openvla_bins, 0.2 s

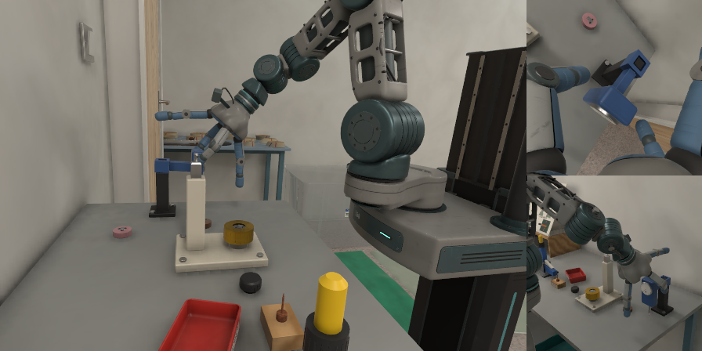R -157 -46 769, -67 74 3, -24 -26 94, 92, tips 0 -54 157, 124 0 138, 0 58 158, -124 0 138. Base. Camera 297, 6 -97 -25

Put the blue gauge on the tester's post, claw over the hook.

128 128 128 128 128 128 113 128 134 128 128 128 128 128 122 128 128 128 128 128 128 128
